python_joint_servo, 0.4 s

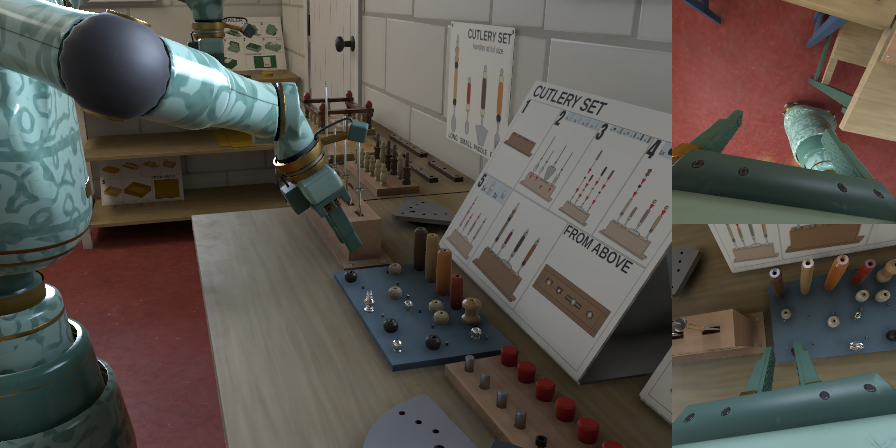R joints 87 60 -100 114 68 -68 -98, 524 -269 70, 48 5 -88, 9 -100 -1, 27. L joints 134 69 -127 127 -111 96 -156, 387 317 190, 0 0 -100, 0 -100 0, 110. Torso joints 302. Base. Camera 295 -1134 402, 22 92 -33, 97 -24 -1
right.servo_j([1.517, 1.039, -1.752, 1.995, 1.189, -1.184, -1.710])
right.gripper.move(0.027)
left.servo_j([2.344, 1.209, -2.225, 2.210, -1.945, 1.675, -2.729])
left.gripper.move(0.110)
torso.move(0.302)
base.move(0.000, 0.000, 0.000)

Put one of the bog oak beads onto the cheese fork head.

right.servo_j([1.480, 1.039, -1.763, 1.937, 1.181, -1.127, -1.772])
left.servo_j([2.344, 1.208, -2.225, 2.209, -1.945, 1.675, -2.728])
